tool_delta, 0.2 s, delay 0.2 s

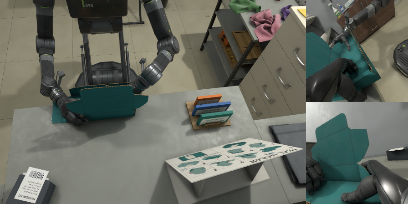R -214 976 508, 88 45 -15, 8 -47 -88, 85, tips 31 -1 124, 20 101 125, 4 97 125, -12 93 122, -28 98 106. L -32 980 590, 4 100 -1, 98 -4 20, 72, tips 15 -3 124, 21 -90 125, 4 -90 125, -13 -91 122, -27 -92 108. Base. Camera 1800, 8 86 51, 100 -9 0

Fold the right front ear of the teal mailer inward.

R491493508499497496503t466497497i500500501m500500500r500500500l500500500 L500502515500500500501t500500500i500500500m500500500r500500500l499499500 B500500500
